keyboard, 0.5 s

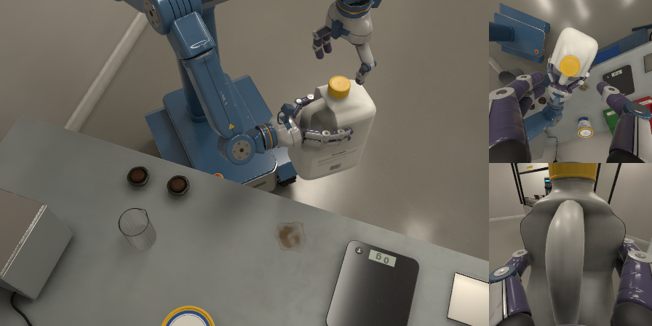R 150 950 665, 90 12 41, 42 -11 -90, 110, tips 0 -62 146, 12 66 148, -12 65 147. L 157 774 666, -1 100 1, 66 1 -76, 80, tips 0 49 145, 12 -48 147, -12 -48 147. Camera 2036, -4 87 50, 100 5 0

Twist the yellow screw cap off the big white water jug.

R> r2 w1 x15 L> a2 r1 w5
